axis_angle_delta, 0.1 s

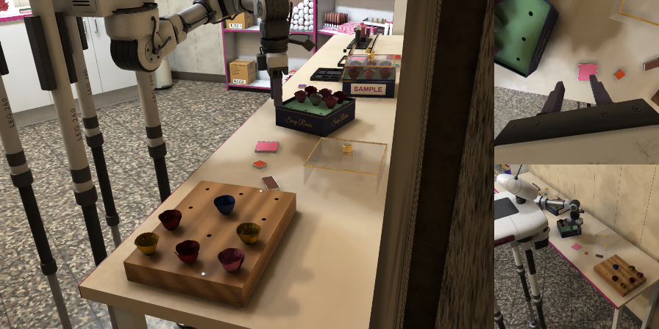R 569 117 128, 0 0 -100, 53 -85 -1, 48. Base. Camera 1050 -928 510, -43 78 -44, 89 46 -6

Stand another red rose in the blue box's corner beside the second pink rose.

position: 0.2 -6.1 0.0; rotation: -1.00 -0.01 -0.08 0.3
base: 0.0 0.0 0.0
